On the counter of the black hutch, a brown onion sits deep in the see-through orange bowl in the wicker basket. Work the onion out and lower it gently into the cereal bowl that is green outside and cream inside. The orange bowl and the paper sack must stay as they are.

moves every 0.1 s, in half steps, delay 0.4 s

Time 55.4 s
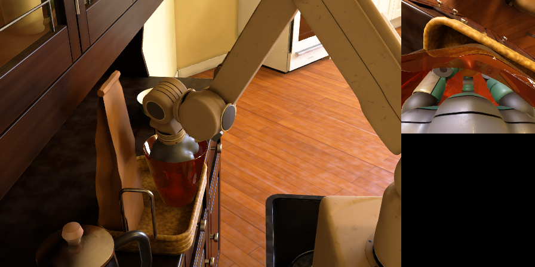C528 R482653489506597524475525406035t500480622i527515627m471517627e535528439

Ri482491492m521489491
Ri484493494m519490493
Rt500497501i492497498m510495497
Rt500479506i513509502m491506501
Rt500457504i531518499m473516498
Rt500447498i539523495m464521495
Rt500453495
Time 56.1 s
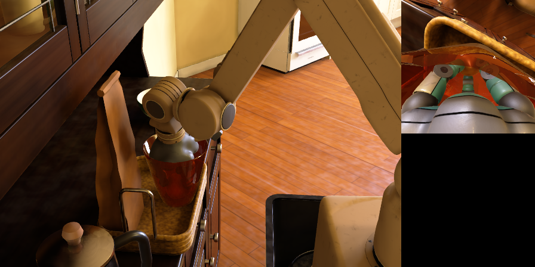C528 R482652489506597524475524406033t500481621i525515626m472516627e535527439

Rt500451495
Rt500445491i536521491m464521491
Rt500441487i540523488m461523488
Rt500437483i543525485m457525485
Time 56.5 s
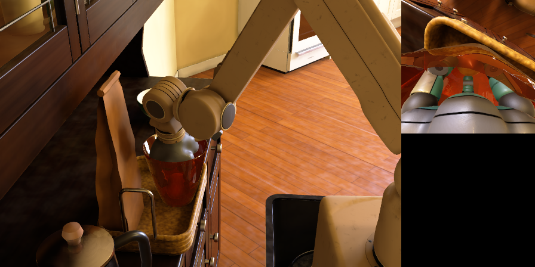C528 R482652489506597524475524406051t500469625i534519628m467519628e535527439

Rt500433479i547527482m454527482
Rt500430474i550529478m451529478
R500514500t500426469i550529478m450529478
R499516497t500425467i549528478m451528478
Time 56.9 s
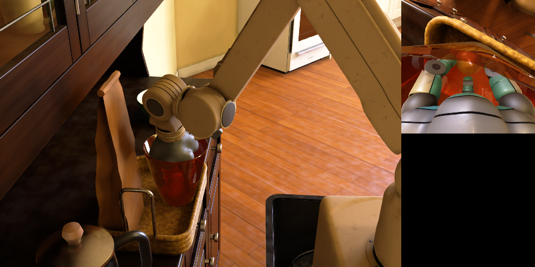C528 R482651488506597523475524406057t500465625i535520628m465520628e536527438

R498516493t500425465i548528479m453527479
R497516490t500426467i547527480m454527480
R496516486t500424463i546526480m455526480
R496516482t500425466i545526481m456526481
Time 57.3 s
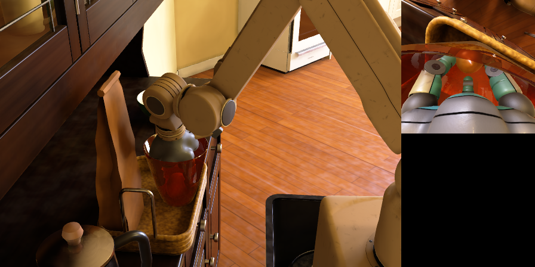C528 R482651488506597522475523406058t500464625i535520628m464521628e536526438

R494518481t500424462
R494518481t500425465i555532483
R493518483t500424462
R494518485t500425465i564537482m440535484
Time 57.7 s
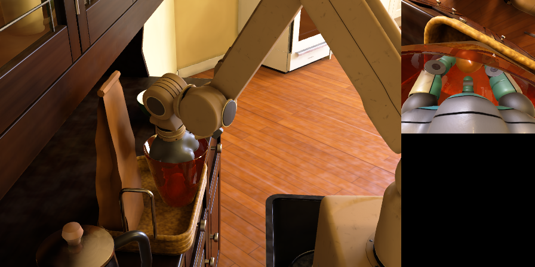C528 R482651486506597523475523406042t500464626i525515625m474515625e536526437

Rt500425466i566538482m438536484
Rt500424463i567539480m433539480
Rt500426466i564537482
Rt500424463i567539478m435538480
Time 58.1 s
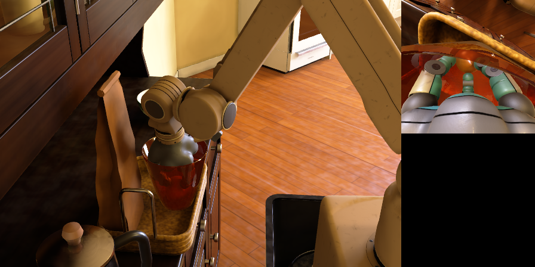C528 R481651484506597523475524406034t500464626i520511622m479512623e536526436

Rt500425466i567539477
Rt500424462i566538474m437537477
Rt500425465i564537472m436537475
Rt500424462m436537474
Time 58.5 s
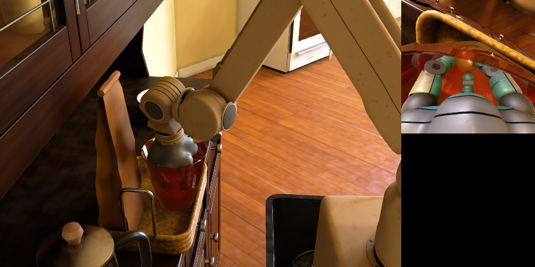C528 R481651484506597523475524406040t500464626i523513624m475514625e536526436

Rt500459496i533519493m465520495
Rt500504500i499500500m504498499
Rt500520495i478487494m523487494
Rt500522494i477487493m524486493
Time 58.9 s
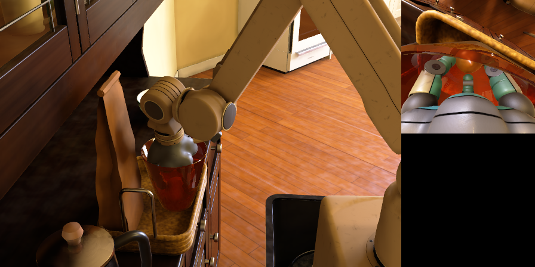C528 R481651484506597523475524406057t500464626i534520628m465520628e536526436

Rt500520494
Rt500514494i486492495m514492495
R500504500t500516491i482490492m518489492
hold
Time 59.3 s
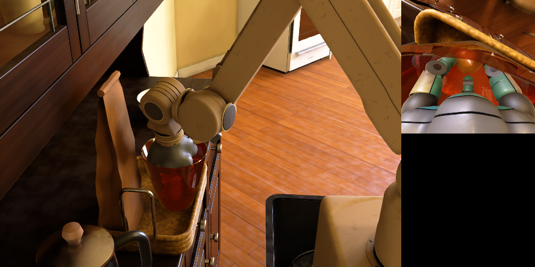C528 R481653483506597523475524406038t500472625i526515627m474515627e535527436

R500502500t500514492
R498498499t500513494
R498494499
R501490498
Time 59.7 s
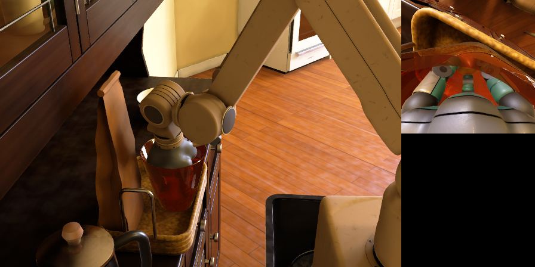C528 R481653483506597523475524406035t500475624i525515626m474515627e535527436

R501484498t500507497i484492493m518490492
R498472499498500499500t500503498i486494493m517491491
R496464501496500501500t500502498i490494495m510494495
R498462499t500502499m504498498
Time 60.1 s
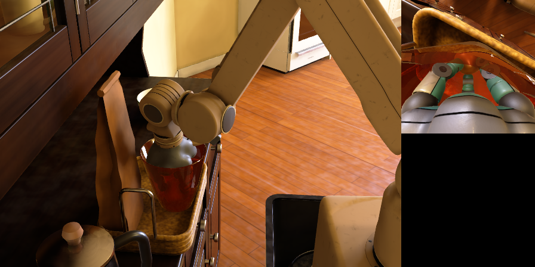C528 R481651483506597523475524406023t500484620i521512625m478513626e535526436

R500464500t500505498i496498497m503498498
R500470500t500498502i498499498m496503502
R500480500t500501502i497498498m498501501
Rt500502501i502501501m498501501
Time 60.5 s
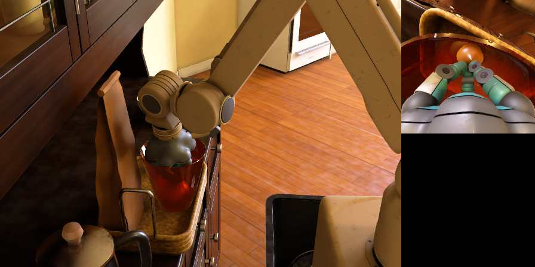C528 R480645483505598521475522406002t500488618i509505620m491505620e539522434

hold
R500500500t500504498
R500498500
R501490503498500499500
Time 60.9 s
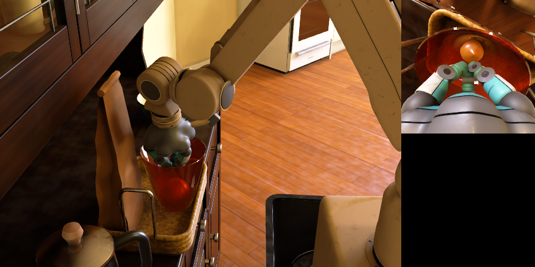C528 R480640483505598521475522406003t500488620i509505619m489506621e542520432

R505482504i504502502
R505486504t500501500i502501501m499501501
R502494501t500502499i498499499m502499499
Rt500506496i492496495m507496495
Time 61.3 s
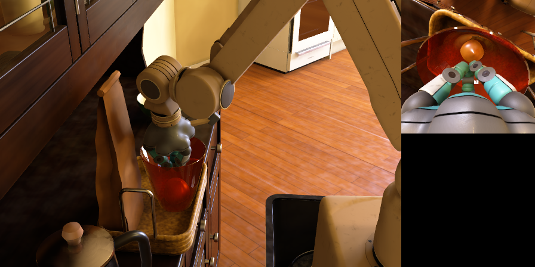C528 R480640483505598521475522406003t500491619i511506620m489507621e542520432

Rt500507495i490494493m510494493
Rt500501500i502501501m498501501
Ri501501501m498501501
hold
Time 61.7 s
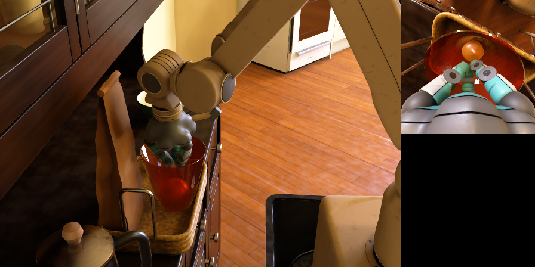C528 R481638484506598521475521406003t500492619i512507621m489507621e544519431

hold
hold
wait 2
Rt500504497i495497497m505497497
Rt500507495i491495494m509495494
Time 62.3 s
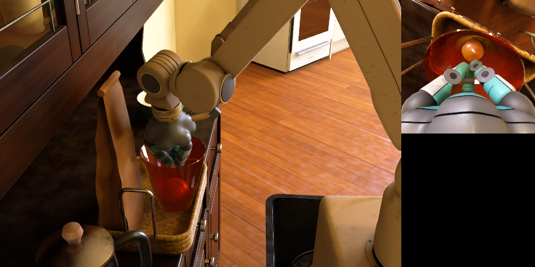C528 R481638484506598521475521406001t500493618i511506621m489506621e544519431

Rt500503498i496498498m504498498
R502502501497504501500t500498502i496498498m497502502
R506510500494516500500t500500501m499501501
R508518501489528500500
R510522501485532499500
R512522502485532499500
R512522502485532499500
R508524501489530500500i495497497m499501500
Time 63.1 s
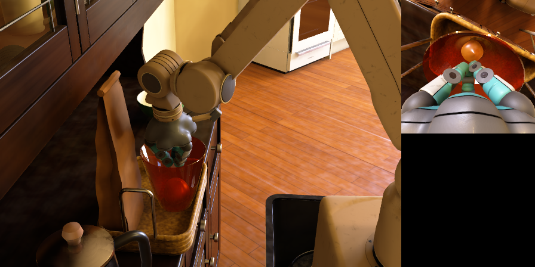C528 R481639483507598517468519407002t500492619i510506620m488507621e542520433

R506526500494518500500t500502499i493496496m501499499
R503526499
R501522498
R500518500t500503498m501499499
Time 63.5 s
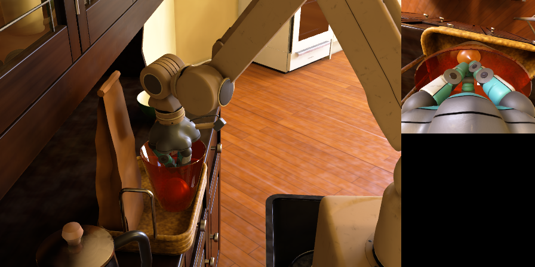C528 R484644484510599505447510416002t500492618i510506620m488507621e540524438

R500512500
R502512501i494496495
R502512501t500502498
R502512501m499501501
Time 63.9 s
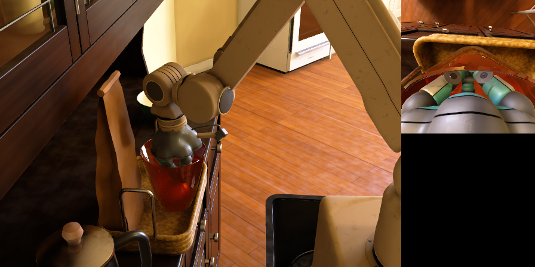C528 R484649484510599503443508418000t500492618i510506620m491505620e538526439

Rt500502498
Rt500502498i494497496
R502512501497500497500
R499512496492500497500m498501501
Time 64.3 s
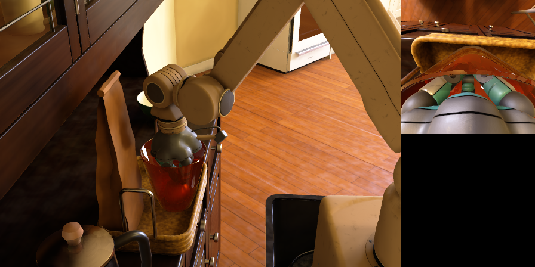C528 R484649484509600503443508418000t500491618i510506620m491505619e538526440

R496512492490500499500t500502499
R495512490487500500500t500501499
R493512489485500501500
R493512489485500501500
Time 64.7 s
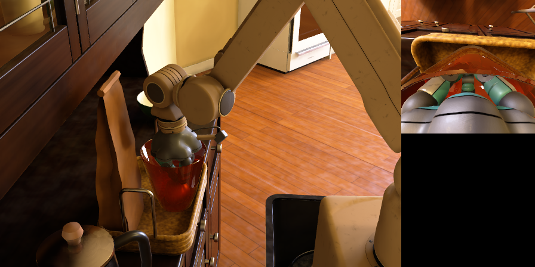C528 R484649484509600502443507418000t500491618i510506620m491505619e538526440

R495510490485500499500
R493510489485500501500t500504497i492495494m500500499
R491510489487500502500t500505497i491495493m502499498
R494510492491500501500t500506496i490494492m503498497
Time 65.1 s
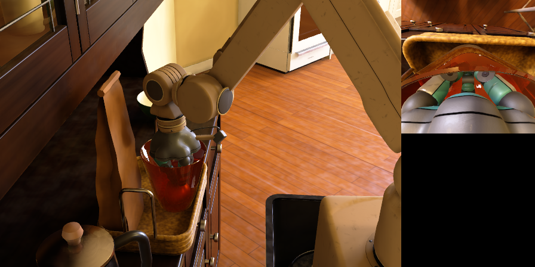C528 R483649482508599494442499418000t500490618i509505620m491505619e537527441

Rt500507497m504497497
Rt500507496i489494491m505497496
Rt500508495i488493490m506496495
Rt500506496i490494493m506497496
